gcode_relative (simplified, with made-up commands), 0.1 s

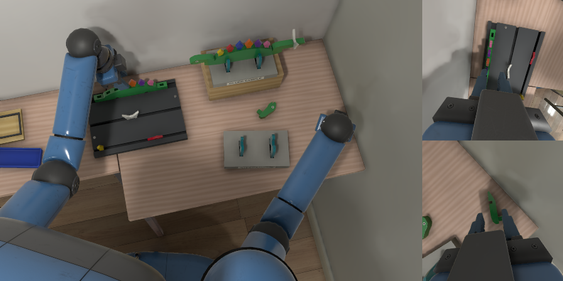R 562 -495 59, 36 -21 -91, -33 -94 9, 40. L 639 103 140, 7 -22 -97, -97 -25 -2, 27. Base. Camera 79 -159 1336, 32 1 -95, 5 -100 1

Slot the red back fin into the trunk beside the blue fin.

T2 G91 G1 X-8.2 Y-12.4 Z-4.2 A3.9 B0.7 C-0.2 S26.5
